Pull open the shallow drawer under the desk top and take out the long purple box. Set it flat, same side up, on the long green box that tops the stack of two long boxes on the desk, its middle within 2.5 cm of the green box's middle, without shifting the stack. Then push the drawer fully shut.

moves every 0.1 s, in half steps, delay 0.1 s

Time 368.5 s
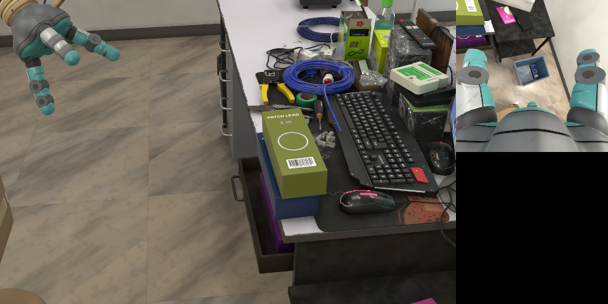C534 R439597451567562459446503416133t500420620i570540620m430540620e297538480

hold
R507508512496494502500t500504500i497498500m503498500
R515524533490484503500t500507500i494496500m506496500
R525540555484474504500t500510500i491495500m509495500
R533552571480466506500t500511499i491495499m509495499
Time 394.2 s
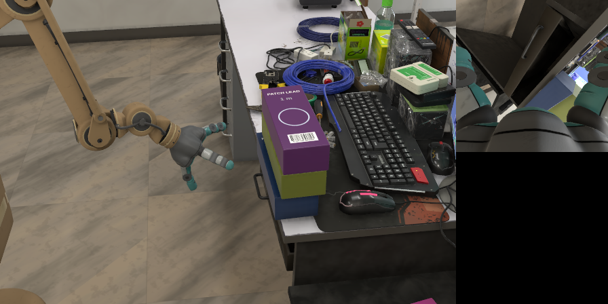C534 R489695529579560509560420507133t500406610i584549608m416549608e403581507

hold
hold
hold
hold
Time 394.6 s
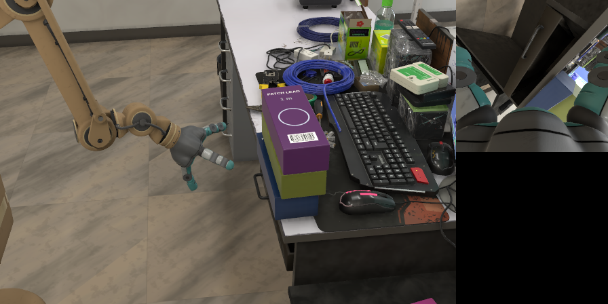C534 R489695529579560509560420507133t500406610i584549608m416549608e403581507

hold
hold
hold
hold
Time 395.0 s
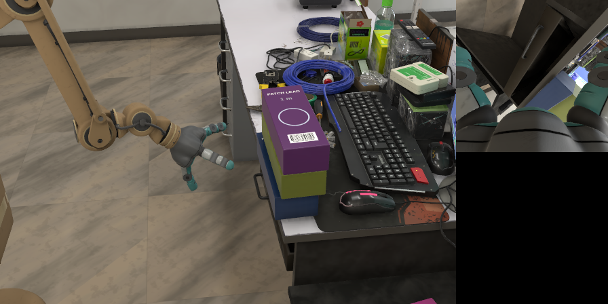C534 R489695529579560509560420507133t500406610i584549608m416549608e403581507

done
